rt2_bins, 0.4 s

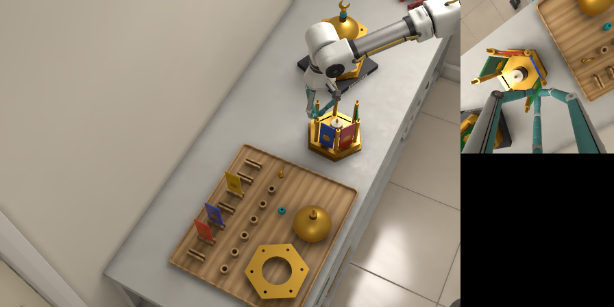R 536 -432 971, 1 1 -100, 93 36 1, 0, tips 0 -9 199, 4 3 199, -5 3 199. Base. Camera 268 535 2274, 28 -48 -83, -91 -40 -8

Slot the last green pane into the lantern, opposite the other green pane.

0 127 128 127 128 128 128 255 128 121 130 138 134 133 118 134 132 128 128 128
